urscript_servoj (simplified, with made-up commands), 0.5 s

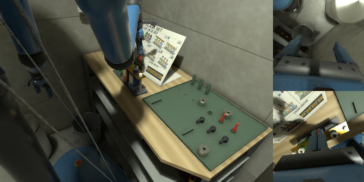R joints -34 27 88 -12 -111 -111, 530 39 921, 16 -13 -98, -63 -77 0, 7. L joints 78 -3 71 0 -68 -60, 144 510 607, 0 0 -100, -30 95 0, 94. Torso joints 682. Base. Camera -111 -480 1290, 61 51 -61, 66 -75 2
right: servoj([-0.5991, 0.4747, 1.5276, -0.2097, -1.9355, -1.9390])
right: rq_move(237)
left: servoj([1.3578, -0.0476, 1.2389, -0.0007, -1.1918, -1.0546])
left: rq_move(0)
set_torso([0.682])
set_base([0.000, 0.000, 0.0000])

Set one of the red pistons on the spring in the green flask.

right: servoj([-0.7787, 0.6852, 1.1805, -0.2057, -1.8331, -1.7356])
right: rq_move(244)
left: servoj([1.3579, -0.0489, 1.2413, -0.0002, -1.1927, -1.0550])
